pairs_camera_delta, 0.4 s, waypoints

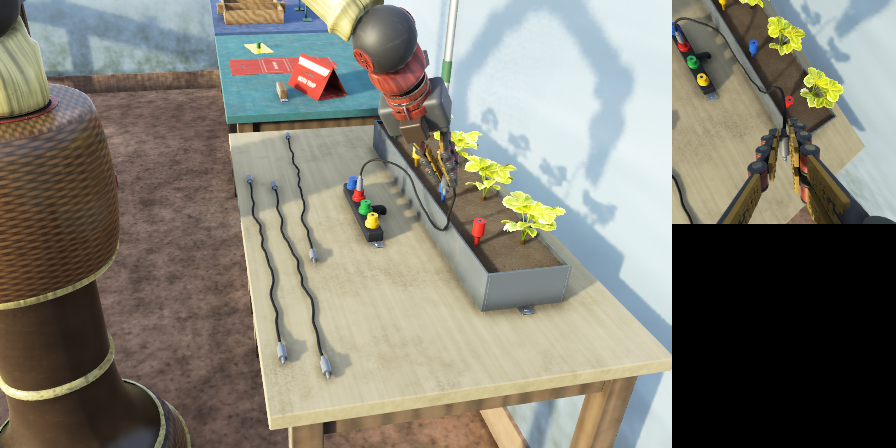R 172 -85 971, 40 53 75, 90 -10 -42, 12. Base. Camera 670, 2 -87 -50

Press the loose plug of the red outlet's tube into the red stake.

position x=+31 y=-39 z=+36 rotation rx=+19.3 ry=+20.6 rz=-1.0 grip=-12 | base forward=+0 left=+0 turn_left=+0.0
